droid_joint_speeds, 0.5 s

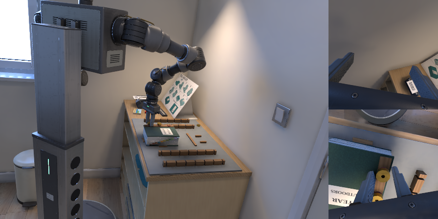R joints 75 32 -127 119 -55 -31 -163, 334 -241 94, 0 0 -100, 43 90 0, 33. L joints 26 -3 19 131 -31 -95 22, 585 342 435, 85 20 -49, 24 -97 2, 110. Torso joints 917. Base. Camera -857 -837 652, 87 37 -33, 43 -89 12

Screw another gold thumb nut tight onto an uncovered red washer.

[-0.04, 0.03, 0.07, 0.00, -0.06, -0.01, 0.68, 1.00, 0.00, 0.00, 0.00, 0.00, 0.00, 0.00, 0.01, 0.00, 0.000, 0.000, 0.000, 0.000]
